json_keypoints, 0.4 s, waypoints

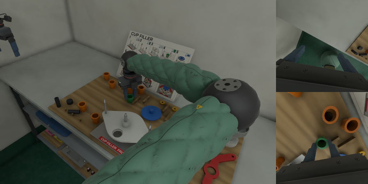R 835 -196 53, 1 0 -100, 76 -66 1, 38. L 714 405 238, 0 0 -100, 0 -100 0, 110. Base. Camera 167 -450 647, 75 24 -62, 33 -94 4
{"right": {"points": [834.4, -196.0, 172.8, 813.1, -177.1, 52.7, 857.1, -215.3, 53.0]}, "left": {"points": [714.0, 405.0, 357.7, 713.8, 339.9, 237.7, 713.8, 469.9, 237.6]}, "base": [0.0, 0.0, 0.000]}

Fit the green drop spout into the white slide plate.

{"right": {"points": [727.9, -218.1, 287.0, 710.4, -197.8, 167.0, 745.7, -238.0, 167.0]}, "left": {"points": [713.9, 404.6, 357.8, 713.6, 339.6, 237.8, 713.7, 469.6, 237.8]}}
